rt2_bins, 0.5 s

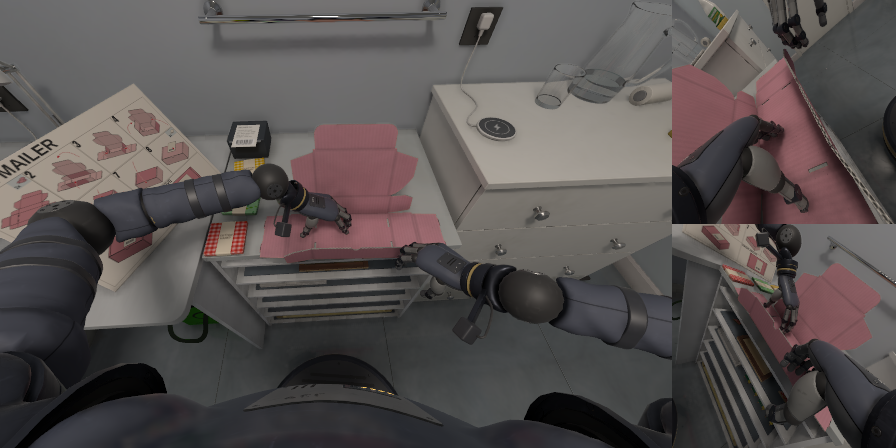R 347 -150 841, 12 18 -98, 74 64 21, 61, tips 15 7 124, 21 82 125, 4 83 125, -12 83 122, -27 84 109. L 485 55 797, 5 1 -100, -20 98 0, 96, tips 16 12 123, 21 -104 125, 4 -106 126, -12 -107 121, -28 -103 103. Base. Camera 119 4 1356, 57 3 -82, 6 -100 0

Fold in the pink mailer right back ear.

0 158 112 147 121 139 114 148 128 141 127 128 122 127 128 125 127 128 128 128 128 128 128 128 128 128 128 128 128 0 128 128 128 128 128 128 128 128 128 128 128 128 128 128 128 128 128 128
